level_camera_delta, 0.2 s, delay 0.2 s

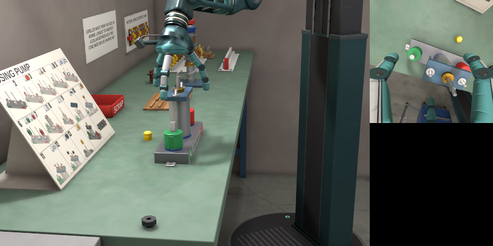R -34 296 1298, -2 100 1, 34 -1 94, 148, tips 0 -83 153, 71 41 153, -71 41 153. Base. Camera 477, -1 29 96, 100 3 0

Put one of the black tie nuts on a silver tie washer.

R499485501500500500495t500509500i498499500m503498499 B500500500
